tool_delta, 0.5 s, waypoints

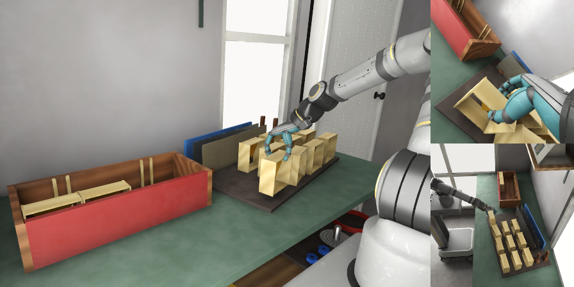R 193 282 800, -1 100 1, -77 -2 64, 38, tips 13 13 104, 20 64 106, 6 64 105. Base. Camera 428, 1 30 95, 100 -2 0

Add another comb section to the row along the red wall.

R538526407500500503485t500507499i500497499m500496499 B500500500
